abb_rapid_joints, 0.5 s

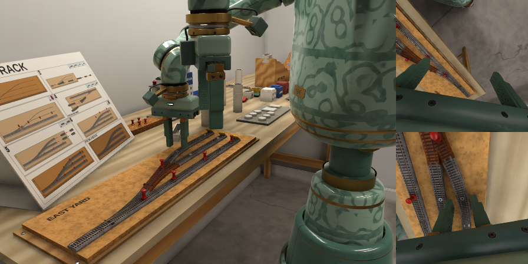R joints 67 22 -92 90 -143 95 -18, 430 -79 31, 0 0 -100, 87 -50 0, 31. L joints 95 48 -101 121 -125 97 -136, 384 191 181, 1 0 -100, 0 100 0, 110. Torso joints 425. Base. Camera 462 708 318, -10 -94 -31, -99 12 -3
T_ROB_R: MoveAbsJ [67.4,22.5,-91.7,90.1,-143.0,94.5,-18.1], vmax, fine, tool0;
T_ROB_R: g_MoveTo 30.5;
T_ROB_L: MoveAbsJ [94.7,47.7,-101.4,120.8,-124.6,96.8,-135.9], vmax, fine, tool0;
T_ROB_L: g_MoveTo 110.0;
Set_torso [424.5];
Set_base [0.0,0.0,0.0];

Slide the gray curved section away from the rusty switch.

T_ROB_R: MoveAbsJ [66.3,22.3,-91.8,89.0,-143.5,93.2,-17.9], vmax, fine, tool0;
Set_base [0.0,0.2,0.0];
